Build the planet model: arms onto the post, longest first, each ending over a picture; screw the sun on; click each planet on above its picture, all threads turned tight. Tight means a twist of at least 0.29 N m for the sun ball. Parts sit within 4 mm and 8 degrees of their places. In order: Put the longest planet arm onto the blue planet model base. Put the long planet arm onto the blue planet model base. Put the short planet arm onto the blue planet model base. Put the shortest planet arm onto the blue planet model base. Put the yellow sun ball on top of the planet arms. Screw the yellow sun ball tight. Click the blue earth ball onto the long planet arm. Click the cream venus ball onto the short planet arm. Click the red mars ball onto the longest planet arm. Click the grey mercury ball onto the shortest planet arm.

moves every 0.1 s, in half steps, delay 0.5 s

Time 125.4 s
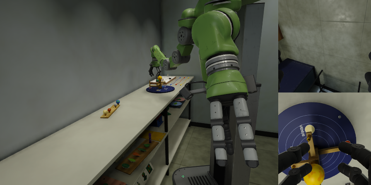C515 R532569669495599515414488549042t518471647i518529647m482529647r482471647e559538592 L539548314499587450550544575126t518574647i518426647m482426647r482574647e569536403

R470504473510460496500
R472502474512462495500
R473504473512462495500
R470504473512462495500
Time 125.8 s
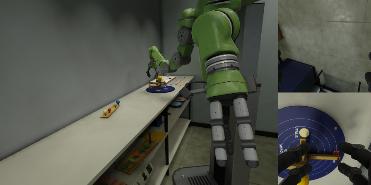C515 R526570663492598521404487523042t518471647i518529647m482529647r482471647e558543586 L539548314499587450550544575126t518574647i518426647m482426647r482574647e569536403

R470504473512462495500
R470502473512462495500
R472504474512464495500
R470504473513464494500
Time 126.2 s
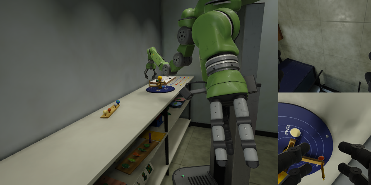C515 R520571659490596525401490498042t518471647i518529647m482529647r482471647e557546582 L539548314499587450550544575126t518574647i518426647m482426647r482574647e569536403

R472504474512462492500
R470504473512462492500
R472504474513464494500
R470504473513464494500
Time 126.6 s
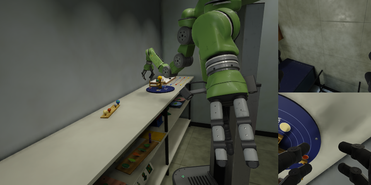C515 R512572653485594530406496467042t518471647i518529647m482529647r482471647e556550575 L539548314499587450550544575126t518574647i518426647m482426647r482574647e569536403

R470504473513462491500
R470504473513462491500
R472504474513464491500
R472504474515464492500
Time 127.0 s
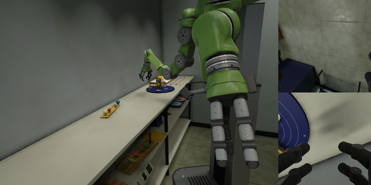C515 R507573648482592534416504446042t518471647i518529647m482529647r482471647e556552571 L539548314499587450550544575126t518574647i518426647m482426647r482574647e569536403

R470504473513464491500
R470504473513464491500
R470502473513464491500
R472504474513464491500
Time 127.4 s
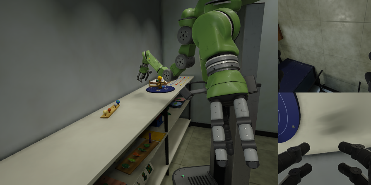C515 R499574642478590538436516425042t518471647i518529647m482529647r482471647e555554565 L539548314499587450550544575126t518574647i518426647m482426647r482574647e569536403

R472504474515464490500
R470504476515464490500
R470504473515464490500
R470506473515464490500
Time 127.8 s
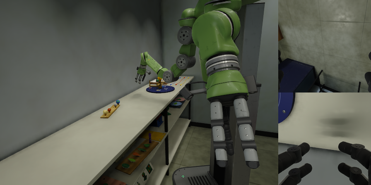C515 R493574637474588540458528413042t518471647i518529647m482529647r482471647e555556561 L539548314499587450550544575126t518574647i518426647m482426647r482574647e569536403

R470504473515464490500
R469504474513464488500
R469504474513464488500
R472504474515464490500
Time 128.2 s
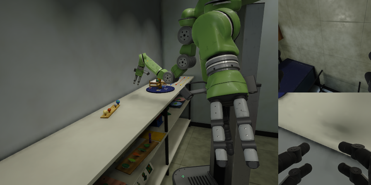C515 R486575632470586542484539409042t518471647i518529647m482529647r482471647e555557558 L539548314499587450550544575126t518574647i518426647m482426647r482574647e569536403

R473504473516466488500
R473504473516466488500
R473504470515466487500
R473504470515466487500
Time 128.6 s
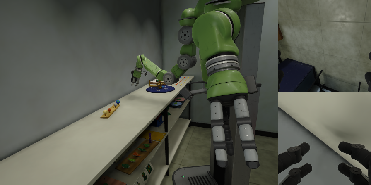C515 R479577626467584543511548413042t518471647i518529647m482529647r482471647e554557555 L539548314499587450550544575126t518574647i518426647m482426647r482574647e569536403

R475504469515466487500
R475504469515464487500
R478504469515464487500
R476504467515466487500
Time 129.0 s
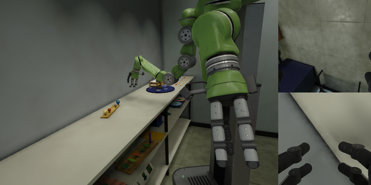C515 R473577621463582543536556425042t518471647i518529647m482529647r482471647e554558553 L539548314499587450550544575126t518574647i518426647m482426647r482574647e569536403

R479504468515466487500
R478502466516466488500
R479504465515466487500
R481504463516466485500
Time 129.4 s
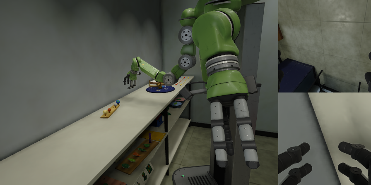C515 R467578614461581543558558443042t518471647i518529647m482529647r482471647e553558551 L539548314499587450550544575126t518574647i518426647m482426647r482574647e569536403

R484504464516466485500
R484504464516466485500
R484504461516466485500
R484504461516468485500
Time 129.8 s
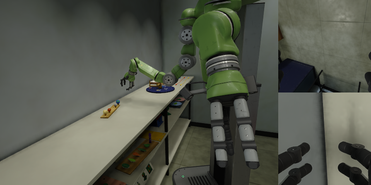C515 R462579607459580542575557466042t518471647i518529647m482529647r482471647e552558548 L539548314499587450550544575126t518574647i518426647m482426647r482574647e569536403

R485504459515468487500
R484502461515466484500
R487504461515466484500
R487504461516468485500
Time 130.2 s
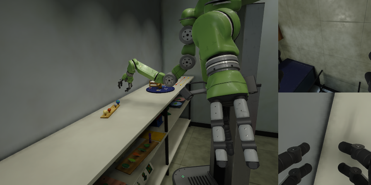C515 R458580599457580542586550492042t518471647i518529647m482529647r482471647e552558546 L539548314499587450550544575126t518574647i518426647m482426647r482574647e569536403

R487506461516468485500
R487504461516466485500
R487504461515466484500
R485506459515468484500
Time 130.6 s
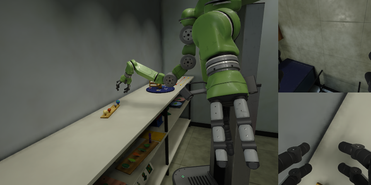C515 R455581591457580541590539518042t518471647i518529647m482529647r482471647e551558543 L539548314499587450550544575126t518574647i518426647m482426647r482574647e569536403

R484506461515468484500
R485508462516468485500
R487506464516468485500
R489506467515472487500
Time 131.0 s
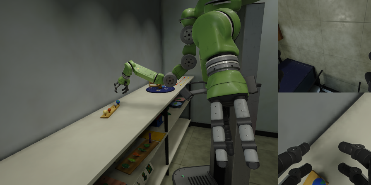C515 R452582582456580540586526543042t518471647i518529647m482529647r482471647e550557541 L539548314499587450550544575126t518574647i518426647m482426647r482574647e569536403

R492504473512476489500
R497504484506486492500
hold
hold
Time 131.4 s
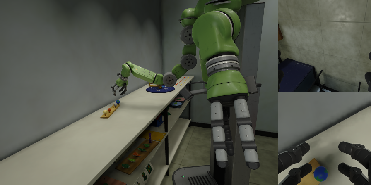C515 R448584575456581540578512562042t518471647i518529647m482529647r482471647e549557539 L539548314499587450550544575126t518574647i518426647m482426647r482574647e569536403

hold
hold
hold
R501500504
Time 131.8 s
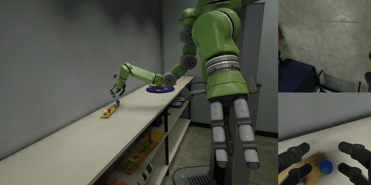C515 R446585569456581539567500574042t518471647i518529647m482529647r482471647e548556538 L539548314499587450550544575126t518574647i518426647m482426647r482574647e569536403

hold
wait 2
R503522503
R504544504
R504552504
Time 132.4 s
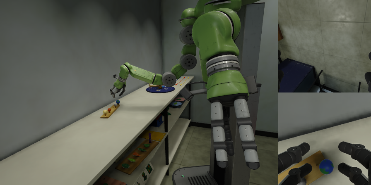C515 R446585570457581539567500574042t518471647i518529647m482529647r482471647e547556538 L539548314499587450550544575126t518574647i518426647m482426647r482574647e569536403

R501542501500500503500t500503500i500496500m500497500r500504500
R501532501t500505500i500494500m500495500r500506500
R501526501t500505500m500495500
R501512501t500506500i500494500m500495500r500506500
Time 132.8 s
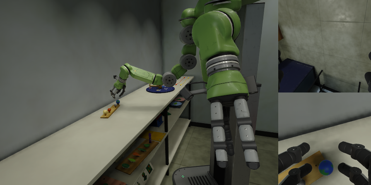C515 R447590570457581539567500574042t518471647i518529647m482529647r482471647e548557538 L539548314499587450550544575126t518574647i518426647m482426647r482574647e569536403

Rt500506500i500494500m500495500r500506500
Rt500506500i500494500m500495500r500506500
R501500501t500506500i500494500m500499500r500502500
Rt500506500i500494500r500501499
